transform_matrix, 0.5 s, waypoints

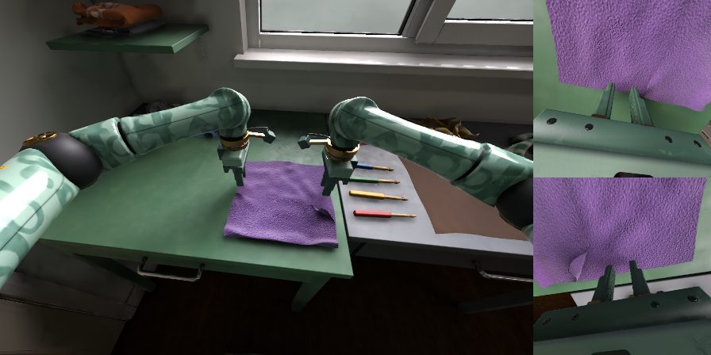R 571 -131 789, -4 2 -100, 100 -1 -4, 25. L 583 112 792, -4 -2 -100, -100 0 4, 25. Base. Head 5 48. Camera 226 7 1198, 67 6 -74, 9 -100 0
right matrix: 0.007 0.999 -0.037 0.571 1.000 -0.006 0.024 -0.131 0.024 -0.037 -0.999 0.789; gripper: 0.025
left matrix: 0.001 -0.999 -0.037 0.583 -1.000 0.000 -0.024 0.112 0.024 0.037 -0.999 0.792; gripper: 0.025
base: 0.000 0.000 0.000
head: 0.086 0.836

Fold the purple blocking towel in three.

right matrix: 0.006 1.000 -0.011 0.627 1.000 -0.006 0.008 -0.133 0.008 -0.011 -1.000 0.810; gripper: 0.029
left matrix: -0.001 -1.000 -0.014 0.634 -1.000 0.001 -0.017 0.111 0.017 0.014 -1.000 0.811; gripper: 0.029
